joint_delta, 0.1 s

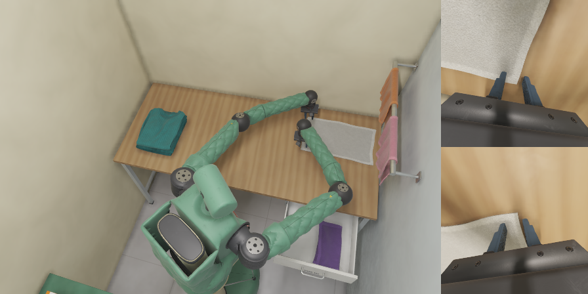R joints 82 14 -94 77 -101 85 -146, 878 66 852, 4 -8 -100, -49 87 -9, 34. L joints 79 16 -81 39 82 -81 53, 1085 178 851, 4 -8 -100, -50 86 -9, 35. Torso joints 668. Base. Camera -186 -517 2698, 31 44 -84, 72 -69 -10

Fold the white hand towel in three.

R494499496497495492500500 L493497501494496507497500 B500500500
